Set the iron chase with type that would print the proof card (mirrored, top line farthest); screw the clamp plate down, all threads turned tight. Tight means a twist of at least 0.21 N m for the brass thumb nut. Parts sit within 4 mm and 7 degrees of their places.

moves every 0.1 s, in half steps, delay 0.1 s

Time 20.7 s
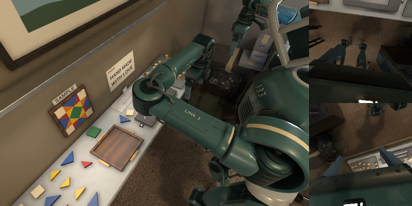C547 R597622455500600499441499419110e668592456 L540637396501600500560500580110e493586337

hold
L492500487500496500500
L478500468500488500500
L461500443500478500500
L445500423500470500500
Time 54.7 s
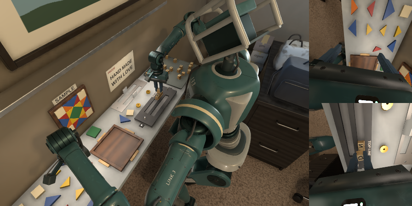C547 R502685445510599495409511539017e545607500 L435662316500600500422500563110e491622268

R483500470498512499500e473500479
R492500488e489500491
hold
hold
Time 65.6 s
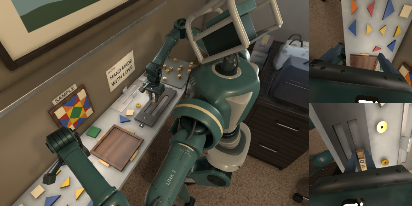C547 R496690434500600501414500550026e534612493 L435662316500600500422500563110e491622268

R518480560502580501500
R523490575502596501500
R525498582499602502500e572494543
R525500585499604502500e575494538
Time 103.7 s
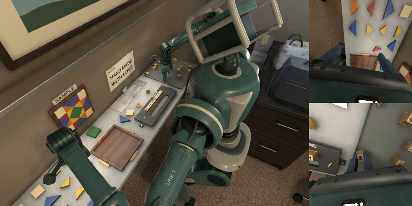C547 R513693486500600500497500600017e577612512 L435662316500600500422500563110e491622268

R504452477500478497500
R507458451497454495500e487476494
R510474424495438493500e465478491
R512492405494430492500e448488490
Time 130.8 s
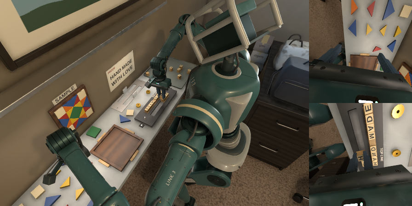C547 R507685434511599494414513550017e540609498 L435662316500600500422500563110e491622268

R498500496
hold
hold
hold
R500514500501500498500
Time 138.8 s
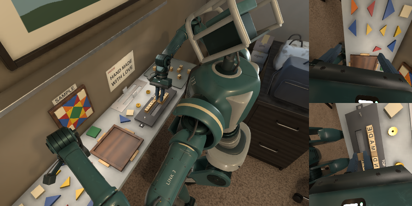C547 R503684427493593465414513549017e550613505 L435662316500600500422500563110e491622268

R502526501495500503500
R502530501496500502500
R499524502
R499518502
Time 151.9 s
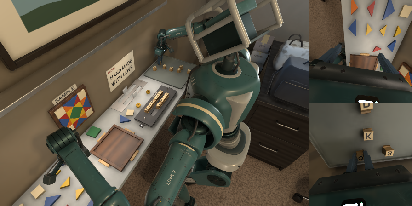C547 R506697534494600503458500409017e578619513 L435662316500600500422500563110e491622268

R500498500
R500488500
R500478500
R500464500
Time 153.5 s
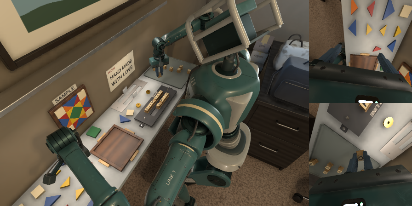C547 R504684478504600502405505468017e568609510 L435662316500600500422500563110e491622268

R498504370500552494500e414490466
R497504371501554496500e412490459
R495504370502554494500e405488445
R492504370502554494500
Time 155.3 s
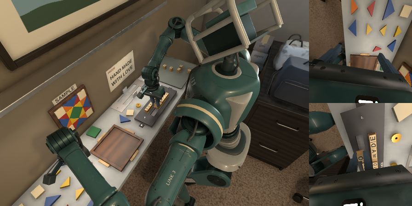C547 R499686420515599500414513549017e524606482 L435662316500600500422500563110e491622268

R502526501
R499518502
R499512502
R497506503
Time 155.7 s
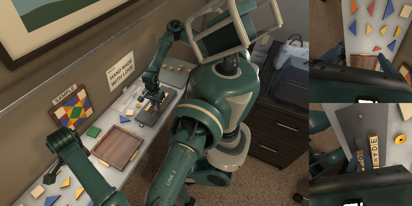C547 R499692420515599501414512550017e523609481 L435662316500600500422500563110e491622268

R496504505
R499506504503500505500
R500508503508500512500
R503508503508500515500e498478490
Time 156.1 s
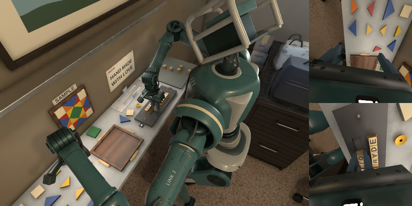C547 R499693420514599502414511550017e523610481 L435662316500600500422500563110e491622268

R503508503507500514500e498482490
R502506501505500510500
hold
hold
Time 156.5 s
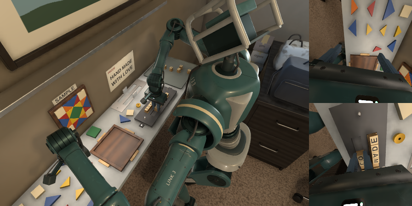C547 R500694421504600507413500550017e522606479 L435662316500600500422500563110e491622268

R500502500498500499510
R502502501500500500509
hold
hold
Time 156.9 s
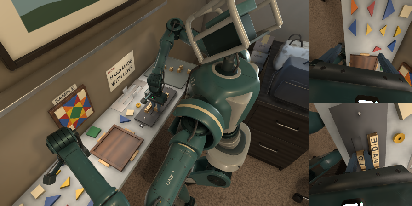C547 R500695421504600507413500550025e522606479 L435662316500600500422500563110e491622268

R498496499
R500478500
R503462503500504500500
R516458524500522500500
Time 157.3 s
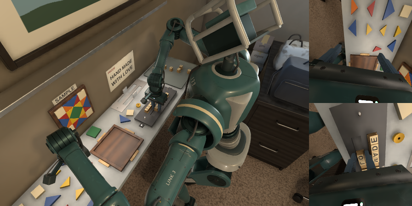C547 R500692421504600507413500550026e523604480 L435662316500600500422500563110e491622268

R532466551500544503500
R549480581500566506500
R563492601500578506500
R571500611500584506500e617488584
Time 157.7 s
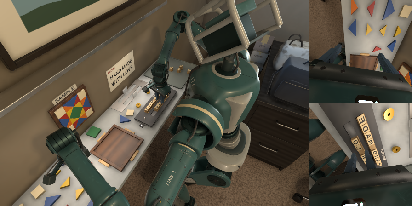C547 R506686431503600506432498573026e533600489 L435662316500600500422500563110e491622268

R573502615500588506500e634496577
R572502616500588506500e650506567
R572502616502588504500
R573502615500588503500
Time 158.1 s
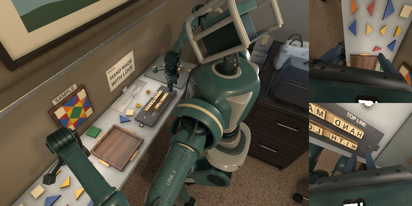C547 R523686458502600503497497600026e571601509 L435662316500600500422500563110e491622268

R573502615500588503500
R570502612500584503500
R570504609500584503500e664594480
R573506612499586502500
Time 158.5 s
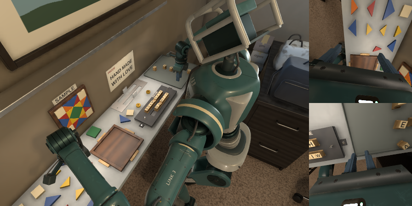C547 R538686481500600501557499582026e608617509 L435662316500600500422500563110e491622268

R576508615500586500500
R565510600500576500500
R553514582500562500500
R536512557501542498500
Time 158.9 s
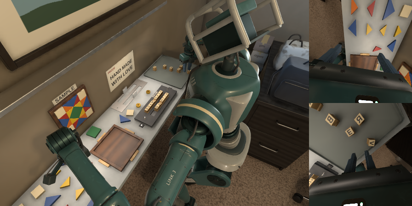C547 R551687500500600500591500542026e626628501 L435662316500600500422500563110e491622268

R520508532501524498500
R508504515501510498500
R503502508
R500502503
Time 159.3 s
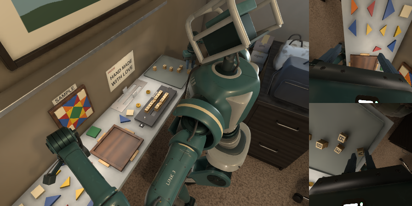C547 R556689508500600500598500521026e630630498 L435662316500600500422500563110e491622268

R500502500500500500500
R500500500
hold
hold
R498510496500502500500
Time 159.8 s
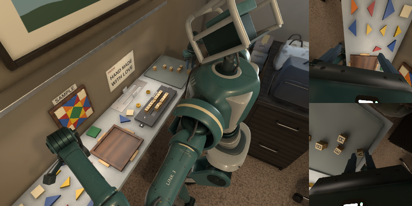C547 R556690509500600500598500521026e630630498 L435662316500600500422500563110e491622268

R498520493
R498526493
R500526497
R500522500
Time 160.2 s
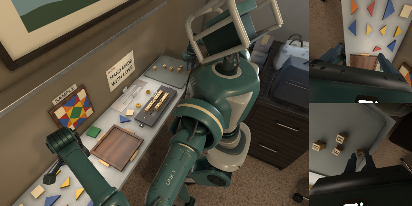C547 R556693508500600500598500520026e630629499 L435662316500600500422500563110e491622268

R499514502502500501483e497490503
hold
hold
hold
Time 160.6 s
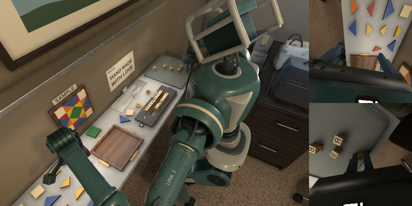C547 R556696508500600500598500520017e629628499 L435662316500600500422500563110e491622268

R500498500
R501490498
R501478498
R500464500
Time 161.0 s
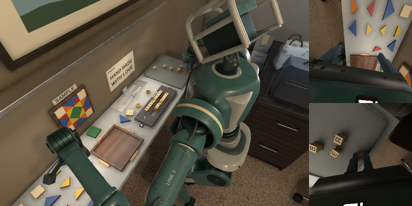C547 R556695508500600500598500520017e629628499 L435662316500600500422500563110e491622268

R497454497498498499500
R487452478498480499500
R471458454500456497500
R450474423498436496500
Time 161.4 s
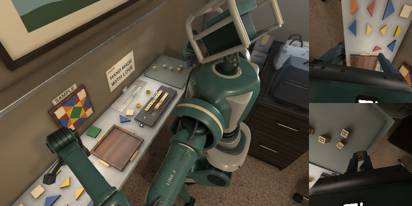C547 R554685505500600500596500530017e629628499 L435662316500600500422500563110e491622268

R432490400495422496500
R424500385494414498500
R424502380494412498500e362448545
R421504377494410498500
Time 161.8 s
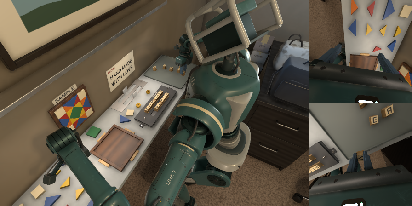C547 R540683483504600499563499577017e612620508 L435662316500600500422500563110e491622268

R421504377493410499500
R421506377490410499500
R421506377490410499500e325476471
R419504376490410499500e332484454
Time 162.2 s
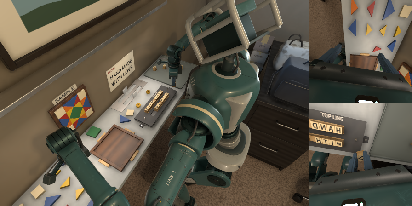C547 R524684458507600497502503600017e575611512 L435662316499600500422500563110e491623268

R420504374489410501500e344498436
R422506376489410501500e359510422
R424504380489412501500e377516416
R434502396489424501500e404518421
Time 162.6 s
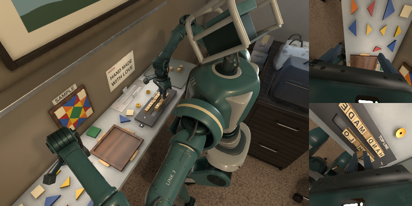C547 R507685432510599496439509579017e541610499 L435662316500600500422500563110e491622268

R448502416490440502500
R466500445493464502500
R479500469496482502500
R489500488
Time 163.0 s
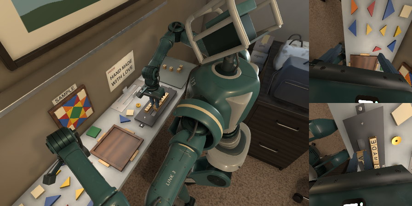C547 R497685416511599494414513550017e524613484 L435662316500600500422500563110e491622268

R495500496
R498500499
R500500500500500500500
hold
hold
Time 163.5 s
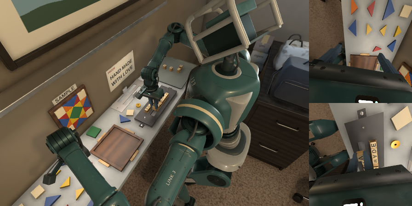C547 R497685415511599494414513549017e524613483 L435662316500600500422500563110e491622268

R500516500
R500530500499500502500
R500532500
R500524503
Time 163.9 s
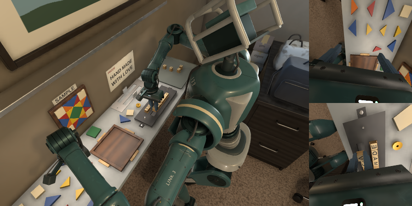C547 R497689415511599494414512549017e523615483 L435662316500600500422500563110e491622268

R500518503
R499512502
R496506502
R496502502
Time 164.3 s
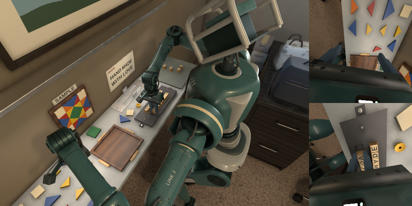C547 R497693416511599493414513549017e523618483 L435662316500600500422500563110e491622268

R499504504503500505500
R502508504508500512500
R503510503508500515500
R503508503507500514500
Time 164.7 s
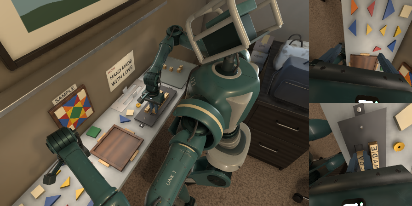C547 R497694416504600498413504549017e523616483 L435662316500600500422500563110e491622268

R502504501503500508500
R502504501
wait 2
R502504501500500500510
R502504501500500500509
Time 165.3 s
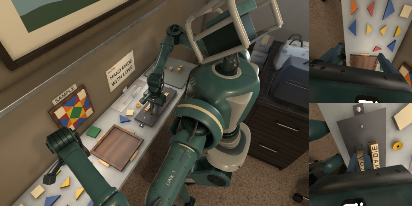C547 R497694416500600499413500549017e523616483 L435662316500600500422500563110e491622268

hold
hold
R500488500
R500470500
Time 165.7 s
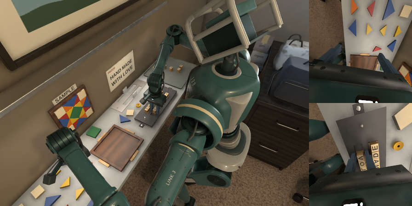C547 R497695416500600499413500549026e523616483 L435662316500600500422500563110e491622268

R505458512500516500500
R516460534500542500500
R526474562501568498500e549470550
R537486586501590498500
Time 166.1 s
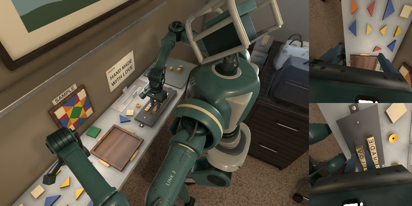C547 R499687420500600499421500561026e527612486 L435662316500600500422500563110e491622268

R545494601500602500500
R547500605500606500500
R547502608500608500500
R545502607500608500500e615500553
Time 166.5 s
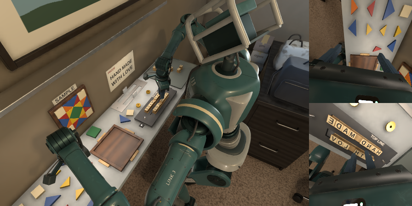C547 R507686440499600499481500598026e545609501 L435662316500600500422500563110e491622268

R547502608500608497500
R547502608500608497500
R547502608501608498500
R547500608503608500500
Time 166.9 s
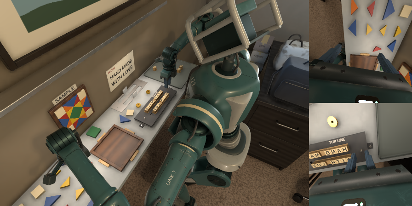C547 R518686463500600499557501582026e571611511 L435662316500600500422500563110e491622268

R546502610501608498500e615518504
R547502608500608500500e606520493
R547502608500608500500e593522487
R545506607501606498500
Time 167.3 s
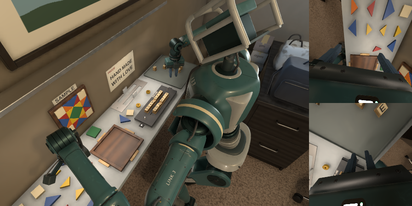C547 R528686486500600499599501515026e596616512 L435662316500600500422500563110e491622268

R542510599501598498500
R535512582503582500500
R526510559503560500500
R516508537500536500500
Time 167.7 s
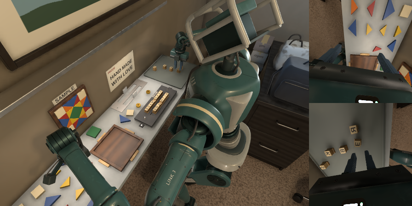C547 R537688506500600500584500446026e610620509 L435662316500600500422500563110e491622268

R507506519500520500500
R502502507
hold
R500500500
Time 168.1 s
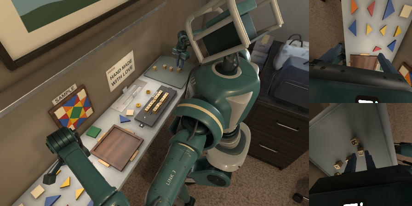C547 R539689511500600500573500432026e613621508 L435662316500600500422500563110e491622268

R500500500500500500500
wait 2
R498510499
R500522497
R500528497
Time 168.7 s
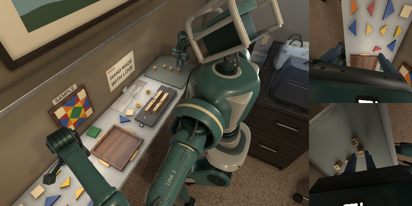C547 R539691511500600500573500431026e612621508 L435662316500600500422500563110e491622268

R500528500
R499522502
R500514500500502500483
hold
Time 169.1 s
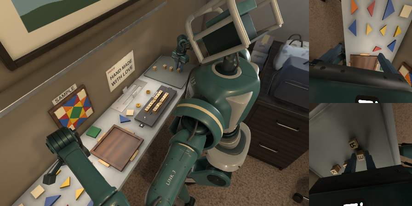C547 R539696511500600500573500431025e611622509 L435662316500600500422500563110e491622268

R500500500500500500500
R500500500
R500498500
R500490500
R500478500
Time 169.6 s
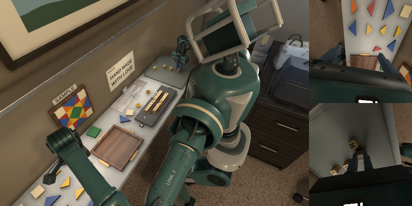C547 R539696511500600500572500431017e611622509 L435662316500600500422500563110e491622268

R500464500
R498454496500496500500
R491452479498474499500
R483458459500448497500
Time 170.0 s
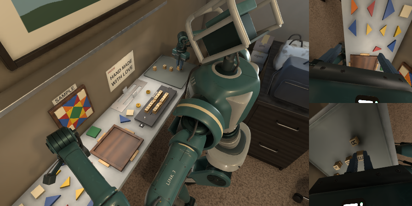C547 R539689511500600500573500432017e612621508 L435662316500600500422500563110e491622268

R469472429500422497500e461480512
R458488404497404497500e436470516
R451498390495394496500
R450502386494392498500
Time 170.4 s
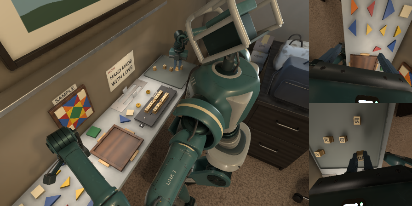C547 R531683494502600499599498489017e599615512 L435662316500600500422500563110e491622268

R450504383494390498500
R450504383493390499500
R448504385493390499500e371480488
R448504382490390499500e366484475
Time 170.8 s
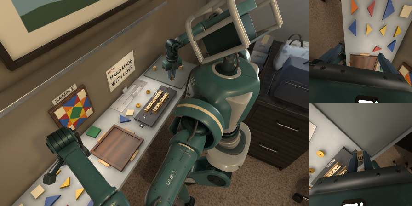C547 R521684469505600498576497565017e574611512 L435662316500600500422500563110e491622268

R448506382490390499500e370490465
R448504382489392501500e374498453
R448504382489390501500e379506444
R448502385487390502500e387512432
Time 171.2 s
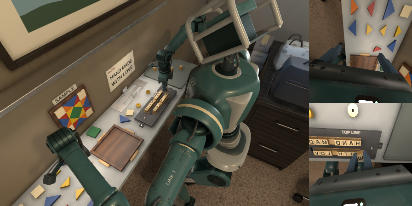C547 R510684444508600497505503600017e546610502 L435662316500600500422500563110e491622268

R448504385487392502500
R448504388487394502500
R454502403487408502500
R463500424490428502500
